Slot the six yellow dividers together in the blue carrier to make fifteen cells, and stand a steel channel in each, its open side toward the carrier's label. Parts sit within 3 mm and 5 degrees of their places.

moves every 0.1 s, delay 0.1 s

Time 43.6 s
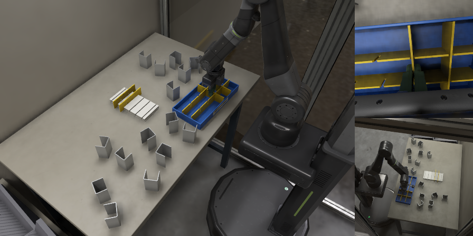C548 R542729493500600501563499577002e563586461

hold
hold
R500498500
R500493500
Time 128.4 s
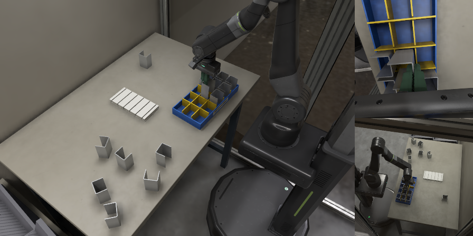C548 R533714492500600500423500564002e572581453

R501518499
R501510500
R500505500500499501522
hold
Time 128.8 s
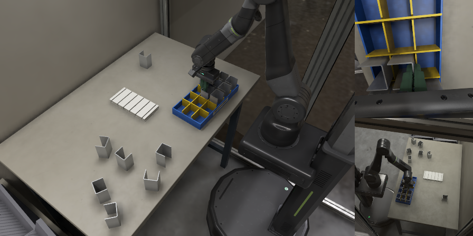C548 R533722491500600500423500564002e565584456

R501500499500500500500
hold
hold
hold
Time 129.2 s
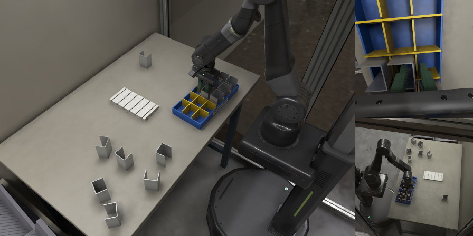C548 R533722491500600500423500563024e565584456

R501499500
R501494500
R500487500
R497476502500502500500
R491468507500505500500
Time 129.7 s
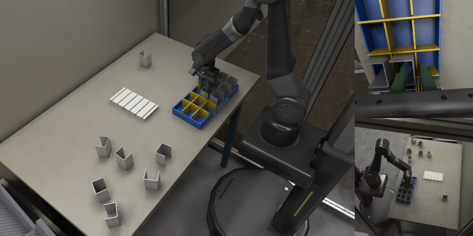C548 R533719492500600500423500564024e567583455

R477472519500514500500
R462482532500523500500
R453492539500527500500
R451497540500528500500
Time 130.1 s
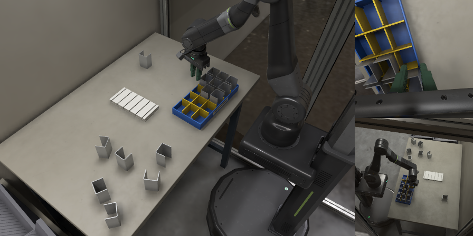C548 R521709502500600500441500581024e569583456

R451500540500529500500
R451501540500529500500
R451501540501529500500
R452501540501529500500
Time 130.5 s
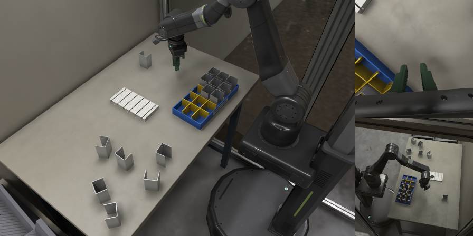C548 R499709519501600499480501598024e554592467

R452500540500529501500
R452501540500528501500
R452501539501528501500
R453502538501527500500
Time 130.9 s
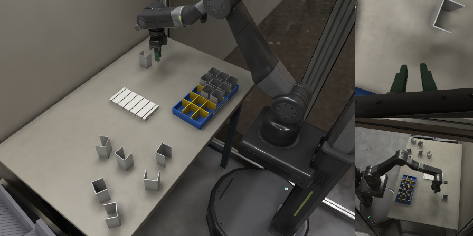C548 R478709537501600499522501597024e540607478

R460504533501524501500
R468506527500519501500
R479506517500513501500
R489507509501507501500
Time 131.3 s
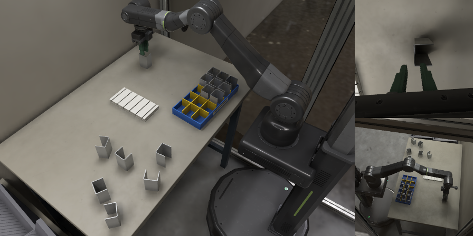C548 R462712550501600499553500585024e528627487

R496504503
hold
R501499499500500500500
R501499499
hold
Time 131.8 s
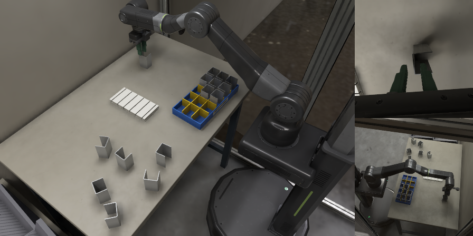C548 R460713552500600500556500583024e525632489

R501501499
R501507499
R500514500
R500521500
R501523500
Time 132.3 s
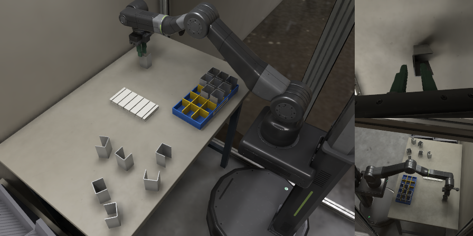C548 R460716552500600500556500583024e525634489

R501516499
R501507499500500500476
R501501499
hold
